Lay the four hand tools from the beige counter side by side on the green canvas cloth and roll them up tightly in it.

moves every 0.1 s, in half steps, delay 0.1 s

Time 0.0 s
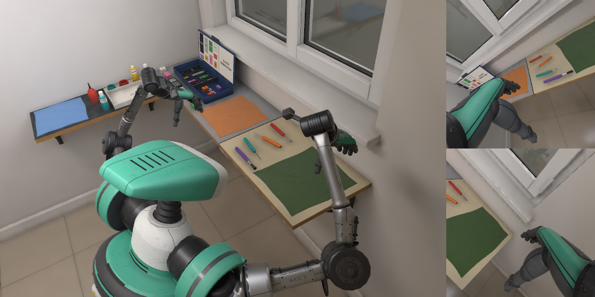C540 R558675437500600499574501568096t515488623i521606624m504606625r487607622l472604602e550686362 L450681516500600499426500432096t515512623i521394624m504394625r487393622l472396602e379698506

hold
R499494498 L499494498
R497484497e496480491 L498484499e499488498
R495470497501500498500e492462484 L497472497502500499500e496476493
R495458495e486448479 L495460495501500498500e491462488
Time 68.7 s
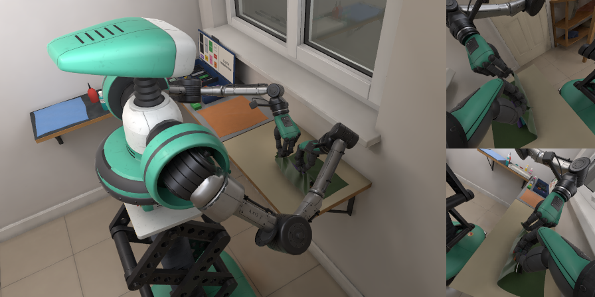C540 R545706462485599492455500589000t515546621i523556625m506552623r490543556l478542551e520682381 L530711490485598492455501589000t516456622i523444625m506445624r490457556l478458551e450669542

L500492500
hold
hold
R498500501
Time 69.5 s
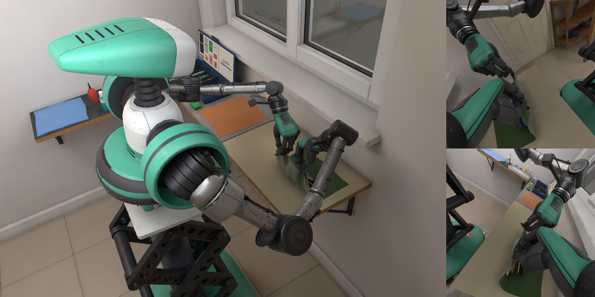C540 R544705462485599492455500589000t515546621i523556625m506552623r490543556l478542551e520681381 L530710490485598492455501589000t516456622i523444625m506445624r490457556l478458551e450669542

hold
hold
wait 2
R515488509 L514488507502500499500
R529480515501498498500 L530478513503500497500
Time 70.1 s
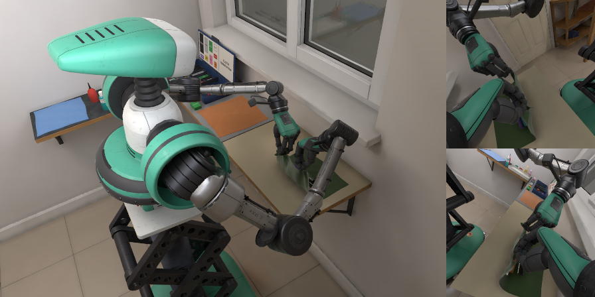C540 R544705462485599492455500589000t515546621i523556625m506552623r490543556l478542551e520681381 L530710490485598492455501589000t516456622i523444625m506445624r490457556l478458551e450669542

R538482521501498496500 L540480519
R541492522501500496500 L540490521501500498500
R540500521 L541498522501500498500
R536504518 L538504519
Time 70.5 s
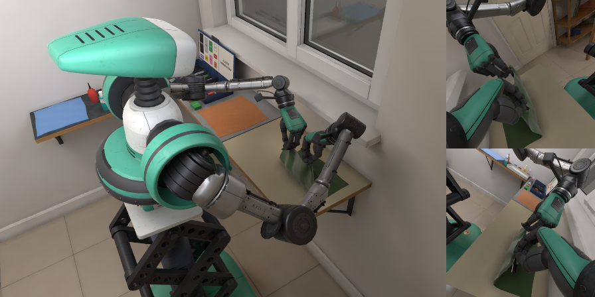C540 R553702466487599493454500589000t515546621i523556625m506552623r490543556l478542551e525677389 L539706494487599493455500589000t516456622i523444625m506445624r490457556l478458551e457666539

R523504510 L523504510
hold
hold
hold
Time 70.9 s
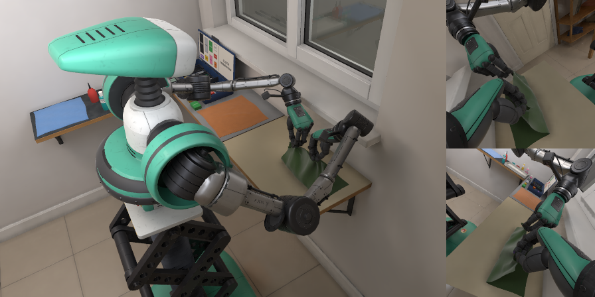C540 R557703468487599493454500589000t515546621i523556625m506552623r490543556l478542551e526675391 L543707496487599494455500589000t516456622i523444625m506445624r490457556l478458551e460665538

hold
hold
hold
hold
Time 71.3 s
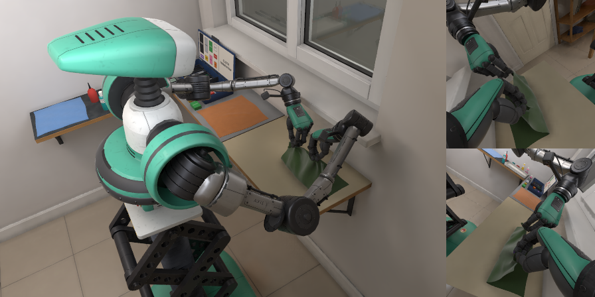C540 R557703468487599493455500589000t515546621i523556625m506552623r490543556l478542551e526675391 L543707496487599494455500589000t516456622i523444625m506445624r490457556l478458551e459665538

hold
hold
hold
hold
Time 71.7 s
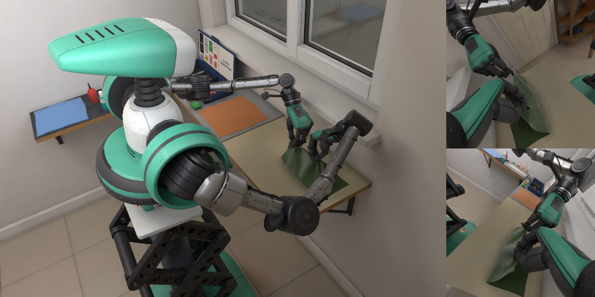C540 R557703468487599493455500589000t515546621i523556625m506552623r490543556l478542551e526675391 L543707496487599494455500589000t516456622i523444625m506445624r490457556l478458551e459665538

hold
hold
hold
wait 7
R496500499 L498500499
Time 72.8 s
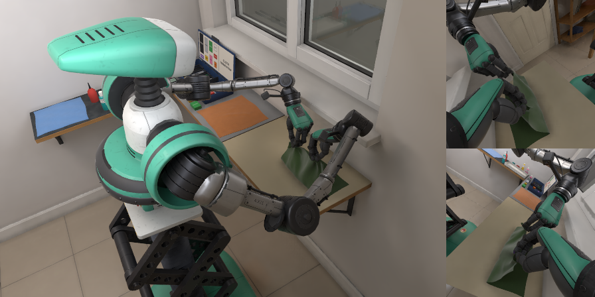C540 R557703468487599493455500589000t515546621i523556625m506552623r490543556l478542551e526675391 L543707496487599494455500589000t516456622i523444625m506445624r490457556l478458551e459665538

R477502490503500497500 L481502490501500496500
R455506477504500493500 L460504481504500493500
R443512469506500490500 L448508476506500490500e450510530
R443514469505500488500 L448512474505500488500
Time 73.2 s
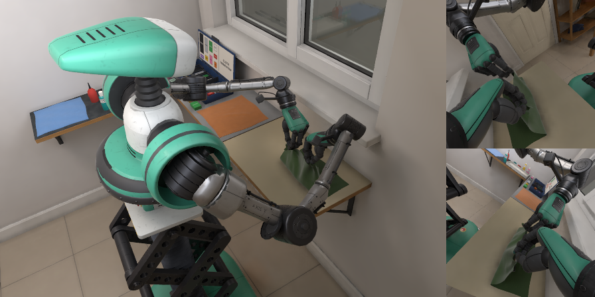C540 R551704465491599495455500589000t515546621i523556625m506552623r490543556l478542551e523679386 L538708494491599496455500589000t516456622i523444625m506445624r490457556l478458551e455667540

R443520471506500490500 L450518476505500488500
R445526473506500490500 L453522477506500490500
R450532474506500490500 L455526479506500490500
R452536475506500490500 L457530478504500491500
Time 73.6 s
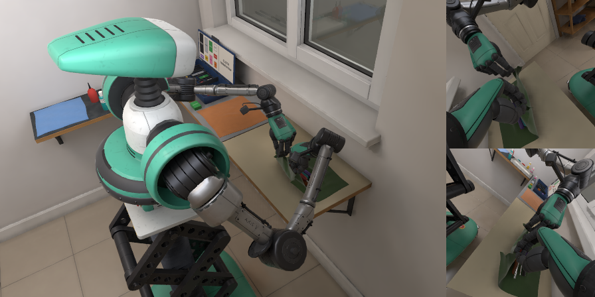C540 R538709459500600500455500589000t515546621i523556625m506552623r490543556l478542551e513685370 L527713488500600500455500589000t516456622i523444625m506445624r490457556l478458551e442670545

R455540477504500491500 L457532478504500491500
R455544479504500493500 L460536479502500493500
R460546479 L464538482503502495500
R463548478 L467542484
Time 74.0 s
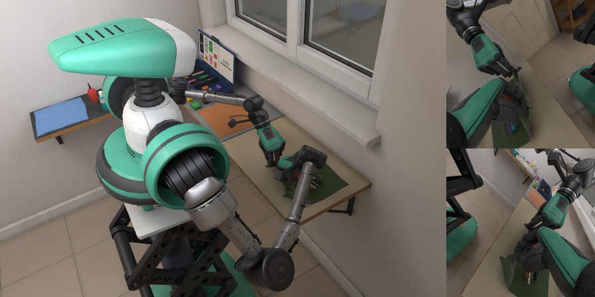C540 R529718454506600503455500589000t515546621i523556625m506552623r490543556l478542551e504687360 L518720484505600503455500589000t516456622i523444625m506445624r490457556l478458551e434672546

R464550480 L469542483500500500500
R464552482499500502500t501507498 L469542483499500502500
R467548484496500507500i499494498 L469540485496500507500
R469540485494500510500 L472536487494500510500
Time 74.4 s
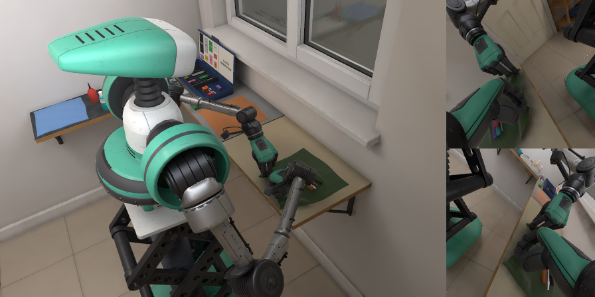C540 R521729450503600502455499589000t516547621i523555624m506553623r490543556l478542551e498688355 L511729480503600501455500589000t516456622i523444625m506445624r490457556l478458551e430675546

R481524490496500507500i499494498m500497499 L483522492496500507500
Rt501507497
R500500500500500500500t499493503i501501501m501502502r500498510l501497509
Rt499495503i501498501m500499502
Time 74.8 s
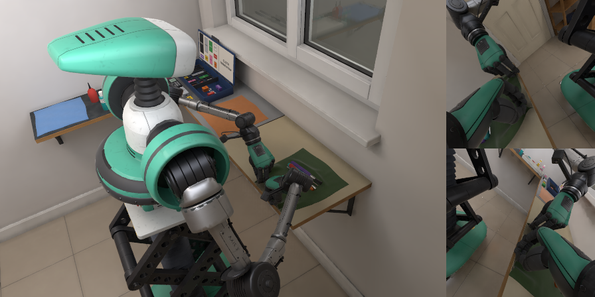C540 R519732449500600500455500589000t516546622i523555625m506553624r490542558l479540553e497688354 L509732479500600500455500589000t516456622i523444625m506445624r490457556l478458551e429676545

Rt499497503
Ri500495500m500497500
Rt500504498i499497499m500498499
Rt501510496i498495498m500495498r500500498l500500498
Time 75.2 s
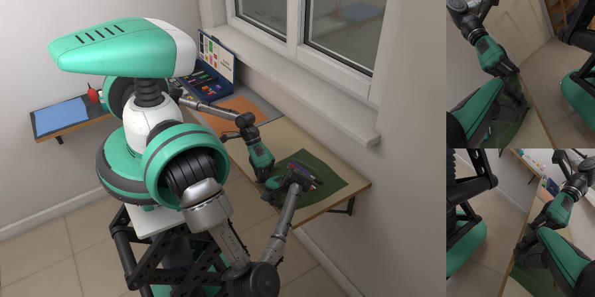C540 R519732449500600501455500589000t515543625i524552625m506552625r490541566l479539560e497688354 L509732479500600500455500589000t516456622i523444625m506445624r490457556l478458551e429676545

R501498496t501507497i499498498m500497498 L497498505t501493497i499505498m500503498r500500501l500500501
R504496491t500502499i500499499m500499499r500499500l500500499 L494496510t499500500i500502499m500501500r500501502l501502504
R509490487t500492500i500506500m500507500l500500501 L496488516t499512502i500493500m500492501r500501505l501502506
R513484488t500491501i501507501m500507501r500500502 L501478518t499513503i501492501m500492502r500502508l501502506
